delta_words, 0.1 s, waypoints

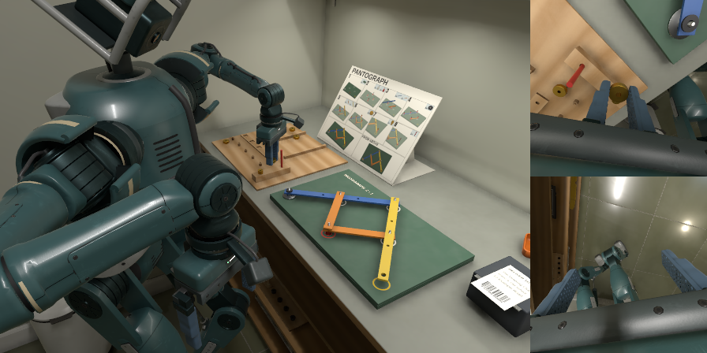R -73 446 377, -1 100 0, -58 0 -82, 110. L 5 586 1075, -1 100 1, -49 0 -87, 24. Base. Camera 676, -2 52 86, 100 3 0

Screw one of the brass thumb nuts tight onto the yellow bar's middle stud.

R near 1 L right 40 up 10 near 50 ccw 13 close 24 B500500500
